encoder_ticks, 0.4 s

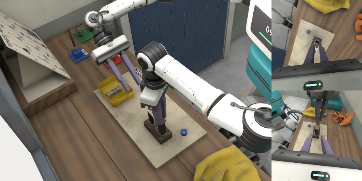R joints 95 30 -101 47 -29 90 -94, 555 -123 154, -25 75 -62, 95 33 0, 36. L joints 95 11 -83 74 -87 100 -157, 506 24 127, 0 0 -100, 65 76 0, 18. Torso joints 303. Camera 635 570 876, -8 -67 -73, -95 27 -14
3129,2392,897,2584,1717,3072,973,36,3128,2170,1108,2887,1053,3181,262,18,303

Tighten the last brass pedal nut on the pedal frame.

3129,2392,897,2584,1717,3072,973,36,3137,2168,1111,2881,1059,3187,338,17,303
